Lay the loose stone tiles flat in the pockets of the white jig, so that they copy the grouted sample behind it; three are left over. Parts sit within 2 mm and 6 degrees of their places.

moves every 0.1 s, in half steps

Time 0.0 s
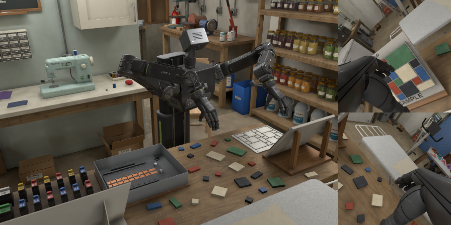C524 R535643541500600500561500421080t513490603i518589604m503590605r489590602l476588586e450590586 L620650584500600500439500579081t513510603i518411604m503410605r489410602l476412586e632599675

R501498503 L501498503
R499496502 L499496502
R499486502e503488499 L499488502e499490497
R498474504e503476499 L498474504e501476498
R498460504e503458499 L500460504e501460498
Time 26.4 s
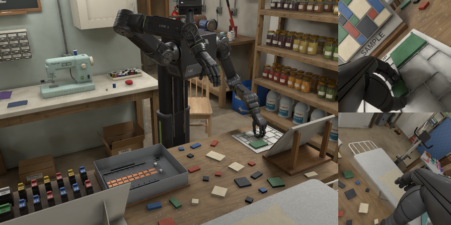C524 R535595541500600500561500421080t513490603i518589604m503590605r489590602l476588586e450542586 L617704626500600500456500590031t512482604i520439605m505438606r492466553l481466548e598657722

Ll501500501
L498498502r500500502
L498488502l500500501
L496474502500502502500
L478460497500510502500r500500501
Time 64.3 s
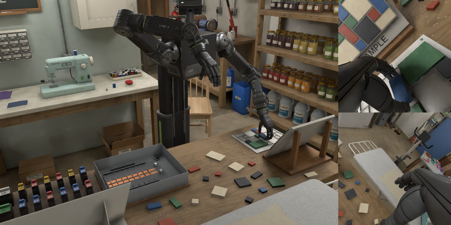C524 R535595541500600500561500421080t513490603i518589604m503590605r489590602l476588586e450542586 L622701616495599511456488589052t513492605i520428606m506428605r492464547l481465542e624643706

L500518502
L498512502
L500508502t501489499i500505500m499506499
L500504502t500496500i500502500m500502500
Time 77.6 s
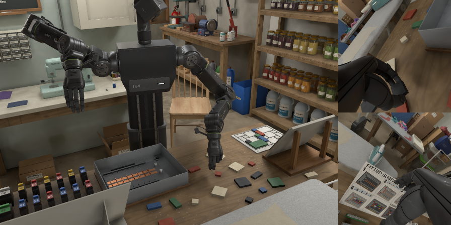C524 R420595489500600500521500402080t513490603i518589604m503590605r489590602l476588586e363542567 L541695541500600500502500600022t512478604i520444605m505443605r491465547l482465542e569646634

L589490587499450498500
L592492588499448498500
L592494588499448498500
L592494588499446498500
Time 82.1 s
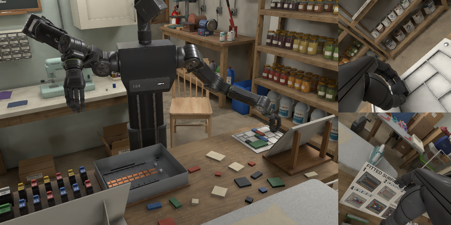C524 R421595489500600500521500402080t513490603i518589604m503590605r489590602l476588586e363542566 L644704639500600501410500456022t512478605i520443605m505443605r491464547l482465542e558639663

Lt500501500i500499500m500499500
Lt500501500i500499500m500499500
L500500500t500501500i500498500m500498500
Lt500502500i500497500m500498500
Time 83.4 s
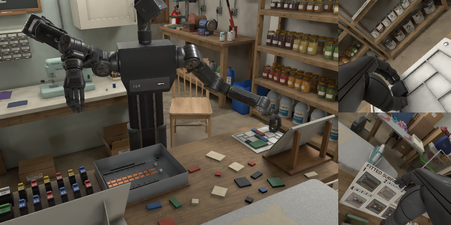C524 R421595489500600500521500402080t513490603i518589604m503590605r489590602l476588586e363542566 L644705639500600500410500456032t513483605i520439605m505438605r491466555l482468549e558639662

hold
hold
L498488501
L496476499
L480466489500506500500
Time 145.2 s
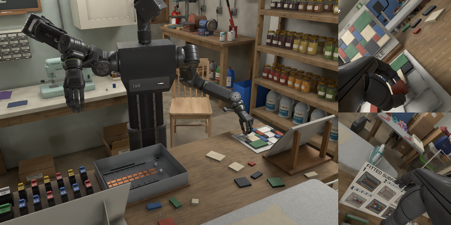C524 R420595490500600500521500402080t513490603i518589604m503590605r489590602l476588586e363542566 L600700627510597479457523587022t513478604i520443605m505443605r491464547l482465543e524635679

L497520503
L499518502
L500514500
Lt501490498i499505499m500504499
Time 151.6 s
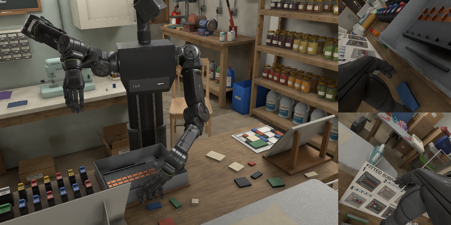C524 R420595489500600500521500402080t513490603i518589604m503590605r489590602l476588586e363542567 L474700491500600500596500527068t513501605i520420605m505420605r492466555l482467550e525642563

hold
L506510500502498501500
L512520499502496501500e499488490
L510528499e499486488
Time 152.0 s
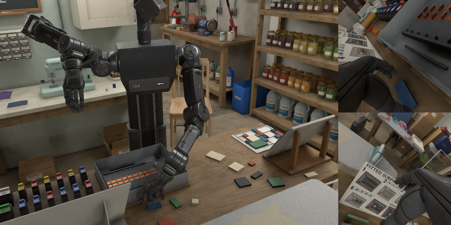C524 R420595489500600500521500402080t513490603i518589604m503590605r489590602l476588586e363542567 L475702491500600501596500528068t513501605i520420605m505420605r492466555l482467550e524641562

L508528500e499488488
L505524503e493490490
L503520503t500498500i500502500m500503500e493492491
L502512501t500492500i500508500m500508500e493490491
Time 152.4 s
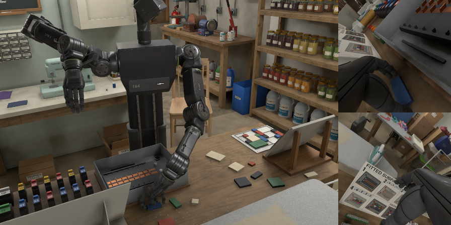C524 R420595489500600500521500402080t513490603i518589604m503590605r489590602l476588586e363542567 L476706491500600501596500529065t513500605i520422605m505422605r492466555l482467550e524640561

L502508501t500494500i500503500m500504500e496492493
Lt500495500i500502500m500502500e496494495
Lt500499500i500501500m500502500
Lt500496500i500504500m500505500
Li500504500
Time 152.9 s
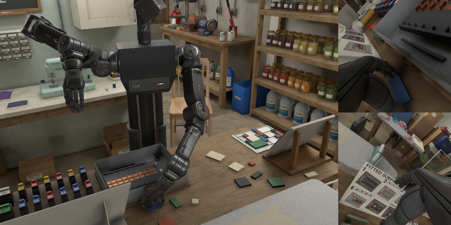C524 R420595489500600500521500402080t513490603i518589604m503590605r489590602l476588586e363542567 L476707491500600501596500529054t513494605i520427606m505427605r492466555l482467550e524639560

L501498504t500501500i500504500m500499500
Lt500497500i500501500m500502500
Lt500490500i500502500m500504499r500500498l500500499
Lt501484499i500505500m500507499l501500498
Lr500500497e488504503
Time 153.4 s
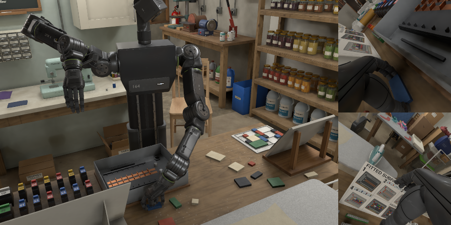C524 R420595489500600500521500402080t513490603i518589604m503590605r489590602l476588586e363542567 L476707491500600501596500529052t513493605i520428605m505428605r492466554l482467549e524639560

Li499507500m500508499l501500498
L505490503r500500498l500500498
L512480499500496500500r500500498l500500498
L535472492498492501500r500500498l500500498
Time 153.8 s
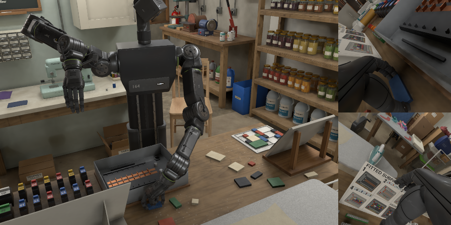C524 R420595489500600500521500402080t513490603i518589604m503590605r489590602l476588586e363542567 L476706490500600501596500529052t513493605i520428606m505428605r492466551l482467546e524640561

L560466485498488501500
L593460482499482502500r500500498l500499498
L618452483499480502500
L635446490499480502500e598492522
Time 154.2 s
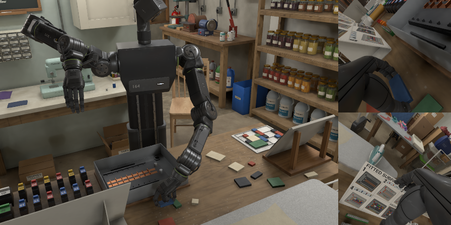C524 R420595489500600500521500402080t513490603i518589604m503590605r489590602l476588586e363542567 L490699487499600500592501538052t513493605i520428606m505428605r492467549l482466544e533640563

L643442498499480502500t500486499r500499499l500499499
L645442510499482502500
L645444521499482504500
L644446531499480504500
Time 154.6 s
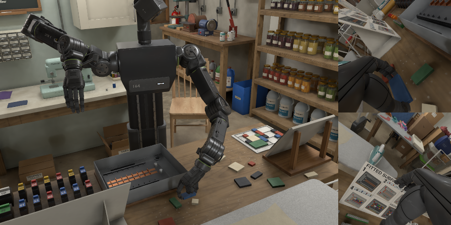C524 R420595489500600500521500402080t513490603i518589604m503590605r489590602l476588586e363542567 L513691488497600499588503547052t513493605i520428606m505428605r492466548l482465543e549639569

L643448540501480502500r500499499
L638450552501478502500
L637452563501478502500
L631456573499476502500
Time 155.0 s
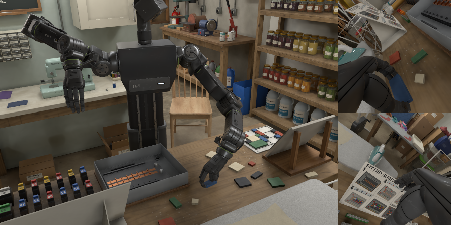C524 R420595489500600500521500402080t513490603i518589604m503590605r489590602l476588586e363542567 L534683496496600498582504558052t513493605i520428606m505428605r492465547l482465543e564638580

L629460579499474502500
L624464589499472502500
L619468597499472502500
L613472605499470502500
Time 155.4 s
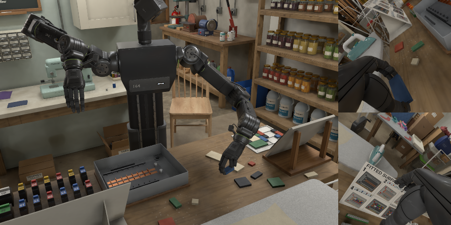C524 R420595489500600500521500402080t513490603i518589604m503590605r489590602l476588586e363542567 L554678510495600496572506569052t513493605i520428606m505428605r492465547l482465543e578635597

L609476610499468502500
L603480618499466502500
L596484622501466502500
L586486619501466502500e546402622
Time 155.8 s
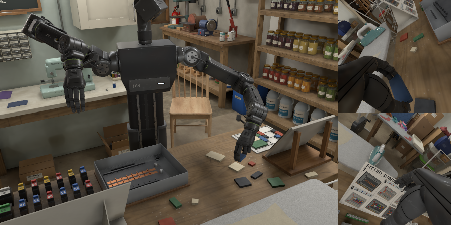C524 R421595489500600500521500402080t513490603i518589604m503590605r489590602l476588586e363542567 L570675528495600494558508581052t513493605i520428606m505428605r492465547l482465543e587625619

L576490613501468502500e538388610
L564494606499470502500e522402598
L554496601498470501500e496448601
L550498602498470501500
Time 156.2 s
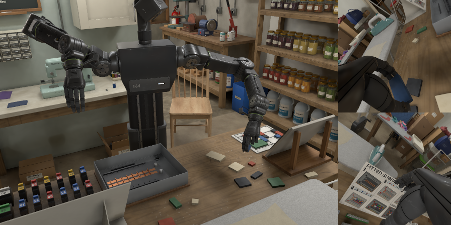C524 R421595489500600500521500402080t513490603i518589604m503590605r489590602l476588586e363542567 L580674544495600492544510589052t513493605i520428606m505428605r492465547l482465543e592611636

L553502614500466500500
L562506630500462500500e414554635
L564510644499458498500e385574635
L562514651499454498500e361590623
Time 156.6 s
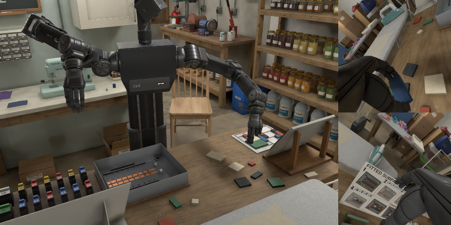C524 R421595489500600500521500402080t513490603i518589604m503590605r489590602l476588586e363542567 L589674562496599489526511596052t513493605i520428606m505428605r492465547l482465543e580618656

L555520655501452498500e345592605
L549524655502452499500e343582583
L540532655502452499500e346568565
L535536657500452500500e352552551
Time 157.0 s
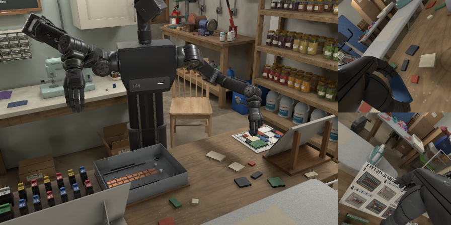C524 R420595489500600500521500402080t513490603i518589604m503590605r489590602l476588586e363542566 L596677585499599488501512599052t513493605i520428606m505428605r492465547l482465543e557631670

L526544657500450500500e357546537
L520550655500450500500e367532530
L510562649500450500500
L499572642500452500500
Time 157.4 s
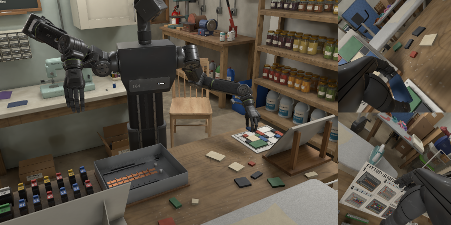C524 R420595489500600500521500402080t513490603i518589604m503590605r489590602l476588586e363542566 L600685608503599487476513596052t513493605i520428606m505428605r492465547l482465543e536637676

L485580615500458500500
L476584582500466500500e421510500
L472572546502476499500e444508495
L474554518502484499500
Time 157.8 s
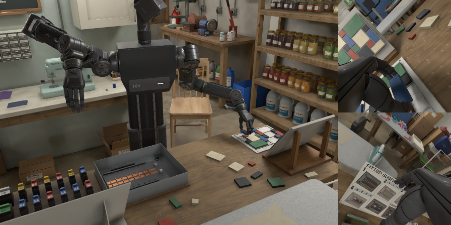C524 R420595490500600500521500402080t513490603i518589604m503590605r489590602l476588586e363542566 L597696621505599488459513590052t513493605i520428606m505428605r492465547l482465543e523639677

L482534503
hold
hold
hold
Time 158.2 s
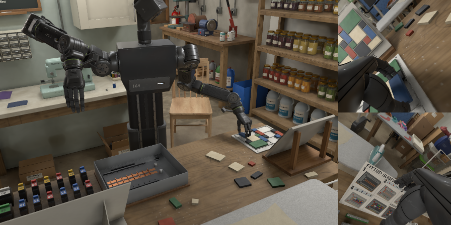C524 R420595489500600500521500402080t513490603i518589604m503590605r489590602l476588586e363542566 L595700621505599488457513589052t513493605i520428606m505428605r492465547l482465543e520639676

hold
L498508501
L498516501
L498520501
L500518500
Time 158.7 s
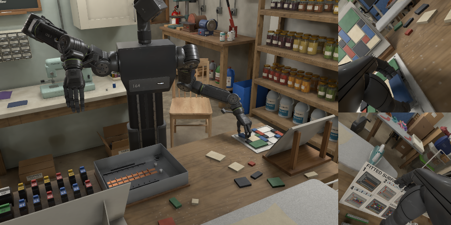C524 R420595489500600500521500402080t513490603i518589604m503590605r489590602l476588586e363542566 L595701620506599488457513589052t513493605i520428606m505428605r492465547l482465543e520640675

L500514500
Lt500490500i500505500m500506500r500499500
Lt500497500i500502500m500502500
L501502502t500501500i500499500m500499500r500501500
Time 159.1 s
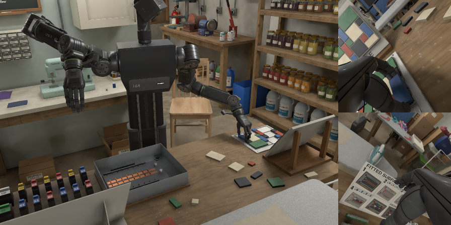C524 R420595489500600500521500402080t513490603i518589604m503590605r489590602l476588586e363542566 L595703620505599488457513589053t513494605i520428606m505428606r492464547l482465543e520641674

Lt500501500i500498500m500498500r500501500
Lt500501500i500498500m500498500
Lt500502500i500497500m500498500
Lt500503500m500497500r500500501l500500501
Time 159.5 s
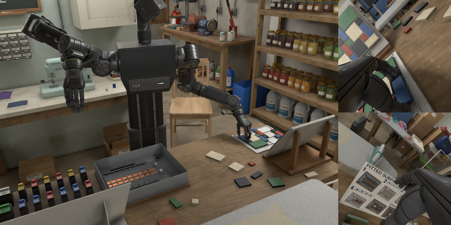C524 R420595489500600500521500402080t513490603i518589604m503590605r489590602l476588586e363542566 L595703620505599488457513589058t513496605i520425606m505425605r492465548l482465543e520641674

Lr500501503
Ll500502504
Lr500501505l500501503
hold
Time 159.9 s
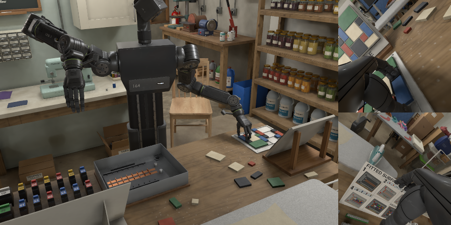C524 R420595489500600500521500402080t513490603i518589604m503590605r489590602l476588586e363542566 L595703621505599488457513589061t513498605i520424606m505423605r492466552l482467547e520641674

Lr499500503l500500501
Lr499500503l501501503
Lr500500502l500500501
Ll500500501
L498498501l500500501
L498488501
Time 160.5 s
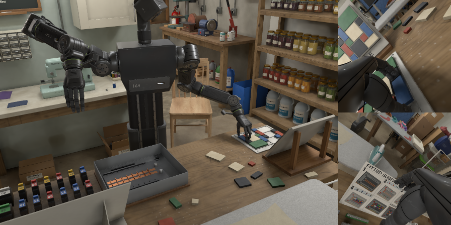C524 R420595489500600500521500402080t513490603i518589604m503590605r489590602l476588586e363542566 L595703620505599488457513589062t513498605i520424606m505423605r492467555l482467549e520641674

L499478496
L500472471501504502500
L500474442502506501500t500503500i500496500m500497500
L499478402502510501500
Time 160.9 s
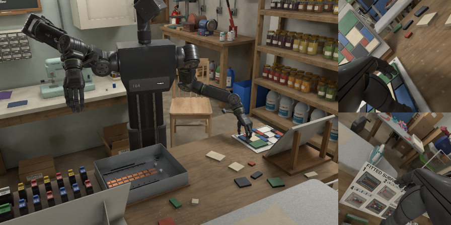C524 R420595490500600500521500402080t513490603i518589604m503590605r489590602l476588586e363542566 L595699615505599489458512590065t513499605i520422606m505422606r492467555l482467550e521640675

L497484374504510501500
L498486355504512501500
L498490349505512503500e578536446
L502492348504512501500e586536436
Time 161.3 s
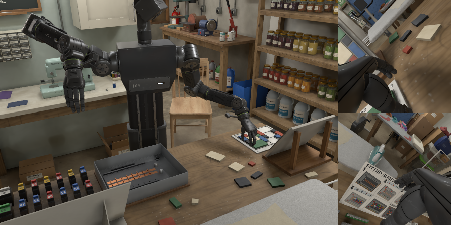C524 R420595489500600500521500402080t513490603i518589604m503590605r489590602l476588586e363542566 L594698593503600491464509593068t513501605i520420606m505421605r492467555l482467550e530646669

L501494346504512501500e584538422
L503496345504514501500e579542405
L506496346504514501500e573542392
L508496346504514501500
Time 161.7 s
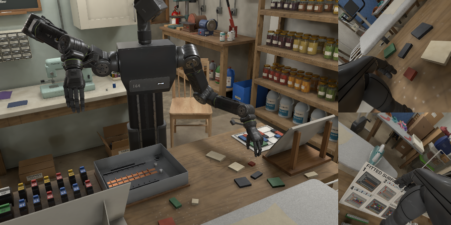C524 R420595489500600500521500402080t513490603i518589604m503590605r489590602l476588586e363542566 L595698569501600494471506595068t513501605i520420606m505421605r492467555l482467550e543652655

L510496347504512501500
L514498346504512501500
L519498349504512501500
L525500349504512501500
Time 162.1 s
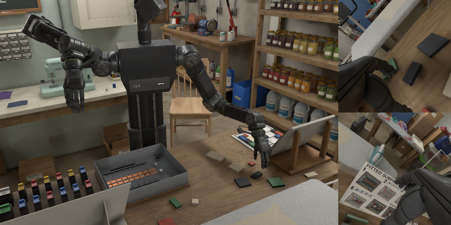C524 R420595489500600500521500402080t513490603i518589604m503590605r489590602l476588586e363542566 L597698545500600497477503597068t513501605i520420606m505421605r492467555l482467550e554656635

L531502356504512501500
L540506372504512499500
L547506397502510499500
L547506432502508499500
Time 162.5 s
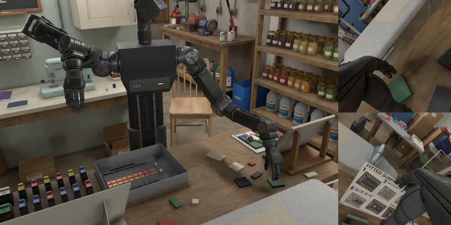C524 R420595489500600500521500402080t513490603i518589604m503590605r489590602l476588586e363542567 L604699525499600500483500599068t513501605i520420606m505421605r492467555l482467550e562653613

L539504464
L525502486
hold
hold
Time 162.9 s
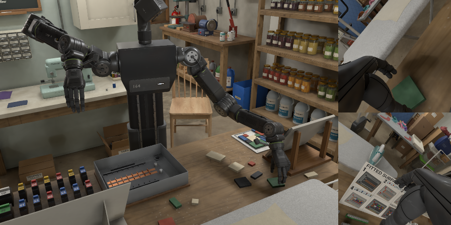C524 R420595489500600500521500402080t513490603i518589604m503590605r489590602l476588586e363542567 L608700522499600500485499599068t513501605i520420606m505421605r492467555l482467550e565650606

hold
L500500500
hold
hold
L499516504
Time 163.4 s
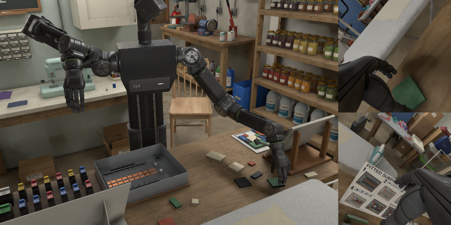C524 R420595489500600500521500402080t513490603i518589604m503590605r489590602l476588586e363542567 L608700522499600500485500599068t513501605i520420606m505421605r492467555l482467550e565650606

L500532506499500498500
L500538506
L499534504t500499500i500502500m500502500
L499522502t500493500i500507500m500508500
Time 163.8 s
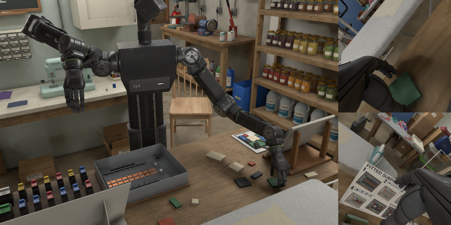C524 R420595489500600500521500402080t513490603i518589604m503590605r489590602l476588586e363542567 L608705522500600500485500599067t513501605i520421606m505421605r492467555l482467550e564650605

L499514502t500489500i500511500m500511500
Lt500499500i500499500m500501500
Lt500495500i500501500m500502500r500500499
Lt500490500i500504500m500504499r500500498l501500498
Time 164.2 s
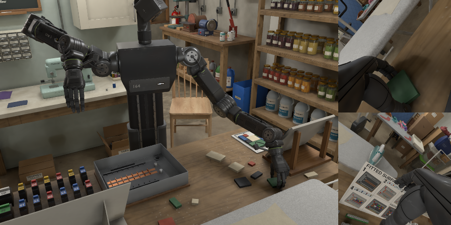C524 R420595489500600500521500402080t513490603i518589604m503590605r489590602l476588586e363542567 L608707523500600500485500599057t513495605i520425606m505426606r492467555l482467550e564650605

Lt501487499i500507500m500507499r500500497
hold
Lt501487499i499507500m500508499r500500498l500500498
L498496501r500500498
L496490501m499509499r500500498l500500498
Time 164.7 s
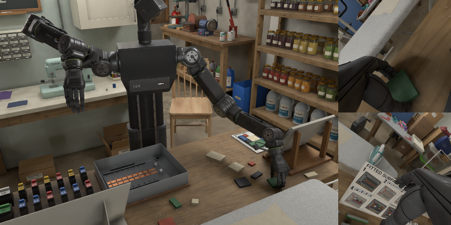C524 R420595489500600500521500402080t513490603i518589604m503590605r489590602l476588586e363542567 L608707523500600500485500599052t513493605i520428606m506428605r492467551l482467546e564650605

L489482505498498501500r500500498l501499498
L470478513
L445478526498496501500t500487499m500508499r500500498l500499498e468528549
L422476547498494499500
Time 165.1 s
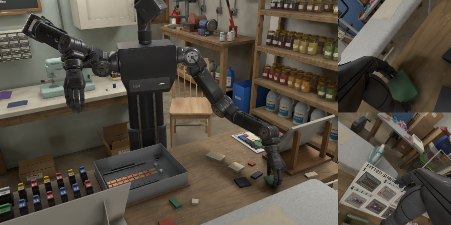C524 R421595489500600500521500402080t513490603i518589604m503590605r489590602l476588586e363542567 L603704524500600499483501599052t513493605i519428606m505428605r492467549l482466544e562652609

L408474572496492499500
L414474600496490499500r499499499l500499499
L433474621496490501500
L462478636496492501500
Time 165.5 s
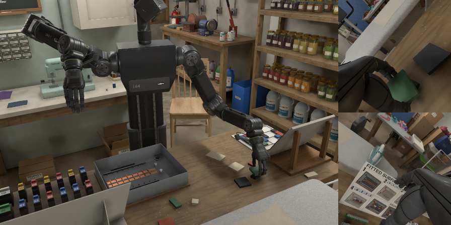C524 R420595489500600500521500402080t513490603i518589604m503590605r489590602l476588586e363542567 L591700539501600497478503598052t513493605i519428606m505428605r491466548l482465543e553657626

L487480641496492501500
L510484645498492501500t499486499m500507499r500499499e466474622
L527486644498490499500
L541488642498490499500
